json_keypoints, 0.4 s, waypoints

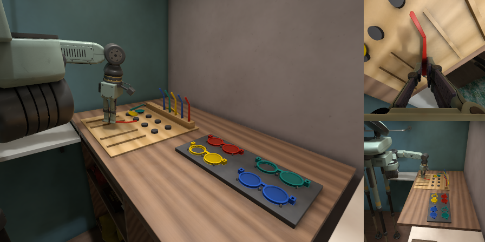R 488 303 855, -11 11 -99, -76 -65 1, 10. Base. Camera 207 -403 1135, 64 67 -37, 73 -68 3
{"arm": {"points": [501.1, 289.7, 973.1, 499.5, 312.9, 854.4, 476.9, 293.4, 854.7]}, "base": [0.0, 0.0, 0.000]}

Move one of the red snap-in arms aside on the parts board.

{"arm": {"points": [502.0, 290.2, 971.2, 496.7, 310.3, 852.5, 481.6, 297.2, 852.7]}}
